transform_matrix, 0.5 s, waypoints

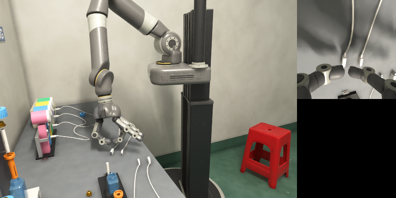R 350 314 43, -10 23 -97, -99 9 12, 6, tips 0 -16 158, 30 125 157, 0 13 160, -30 125 157. Base. Camera 234 1105 462, -6 -96 -28, -100 7 -4
matrix: -0.112 -0.989 -0.097 0.350 -0.968 0.087 0.234 0.314 -0.223 0.120 -0.967 0.043; gripper: 0.006; thumb: 0.000 -0.016 0.158; index: 0.030 0.125 0.157; middle: 0.000 0.013 0.160; ring: -0.030 0.125 0.157
base: 0.000 0.000 0.000

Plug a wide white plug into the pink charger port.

matrix: -0.222 -0.972 -0.074 0.348 -0.951 0.199 0.239 0.313 -0.217 0.123 -0.968 0.017
